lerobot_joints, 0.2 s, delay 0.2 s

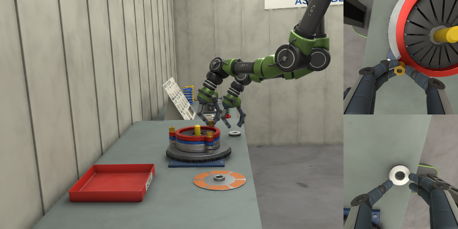R joints 17 -11 95 21 -54 141, 420 -293 61, -8 -2 -100, -96 -25 9, 33, tips 0 -26 145, 12 25 147, -12 25 147. L joints -39 20 68 -31 -69 -118, 526 -88 127, -8 -2 -100, 96 27 -8, 11, tips 0 14 144, 12 -12 145, -12 -14 146. Torso joints 839. Base. Camera 461 1613 519, 13 -97 -20, -99 -12 -6
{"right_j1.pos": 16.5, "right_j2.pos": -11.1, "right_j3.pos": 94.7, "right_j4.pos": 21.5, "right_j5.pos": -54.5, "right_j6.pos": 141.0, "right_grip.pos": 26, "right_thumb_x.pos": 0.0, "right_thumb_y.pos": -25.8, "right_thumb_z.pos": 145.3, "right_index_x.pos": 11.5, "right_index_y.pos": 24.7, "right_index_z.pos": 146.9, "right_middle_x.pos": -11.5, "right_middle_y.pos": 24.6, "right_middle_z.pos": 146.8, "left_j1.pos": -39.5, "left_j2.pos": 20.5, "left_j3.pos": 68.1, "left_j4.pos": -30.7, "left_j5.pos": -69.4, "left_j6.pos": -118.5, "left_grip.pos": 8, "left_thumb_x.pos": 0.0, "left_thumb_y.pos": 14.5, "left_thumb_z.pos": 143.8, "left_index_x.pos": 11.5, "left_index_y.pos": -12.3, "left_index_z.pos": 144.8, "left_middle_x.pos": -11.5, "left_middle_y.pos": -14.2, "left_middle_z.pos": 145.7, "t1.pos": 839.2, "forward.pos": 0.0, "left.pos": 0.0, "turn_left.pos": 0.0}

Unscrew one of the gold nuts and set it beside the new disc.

{"right_j1.pos": 16.6, "right_j2.pos": -11.2, "right_j3.pos": 94.7, "right_j4.pos": 21.6, "right_j5.pos": -54.5, "right_j6.pos": 140.9, "right_grip.pos": 27, "right_thumb_x.pos": 0.0, "right_thumb_y.pos": -26.0, "right_thumb_z.pos": 145.3, "right_index_x.pos": 11.5, "right_index_y.pos": 25.1, "right_index_z.pos": 146.9, "right_middle_x.pos": -11.5, "right_middle_y.pos": 25.0, "right_middle_z.pos": 146.9, "left_j1.pos": -40.2, "left_j2.pos": 31.7, "left_j3.pos": 50.3, "left_j4.pos": -31.7, "left_j5.pos": -99.7, "left_j6.pos": -61.6, "left_grip.pos": 0, "left_thumb_x.pos": 0.0, "left_thumb_y.pos": -15.4, "left_thumb_z.pos": 125.8, "left_index_x.pos": 11.5, "left_index_y.pos": 7.9, "left_index_z.pos": 134.6, "left_middle_x.pos": -11.5, "left_middle_y.pos": 10.1, "left_middle_z.pos": 133.5, "t1.pos": 839.3, "forward.pos": -0.1, "left.pos": 0.0, "turn_left.pos": 0.0}
